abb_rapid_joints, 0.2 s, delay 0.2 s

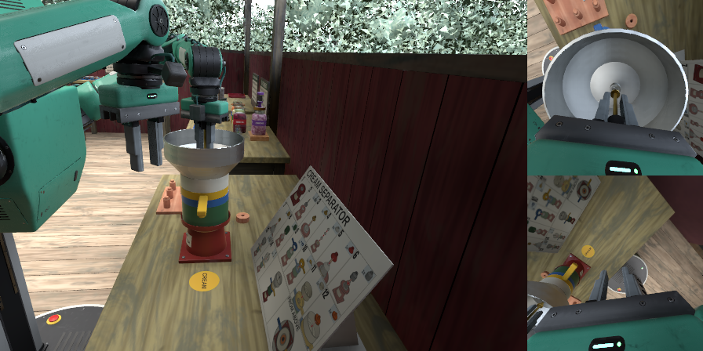R joints 129 61 -93 119 -58 107 -78, 417 -287 362, 0 -1 -100, -63 -78 0, 27. L joints 122 19 -100 100 120 -87 139, 499 2 301, 0 1 -100, 88 -48 -1, 19. Torso joints 496. Base. Camera 532 -791 537, 15 92 -37, 99 -13 6
T_ROB_R: MoveAbsJ [128.8,60.8,-93.5,119.3,-58.1,106.8,-78.3], vmax, fine, tool0;
T_ROB_R: g_MoveTo 27.1;
T_ROB_L: MoveAbsJ [121.8,18.7,-99.7,99.8,119.8,-86.7,139.0], vmax, fine, tool0;
T_ROB_L: g_MoveTo 19.0;
Set_torso [495.7];
Set_base [0.0,0.0,0.0];

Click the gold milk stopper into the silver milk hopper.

T_ROB_L: MoveAbsJ [121.3,18.5,-100.1,100.3,119.2,-85.9,139.4], vmax, fine, tool0;
T_ROB_L: g_MoveTo 0.0;
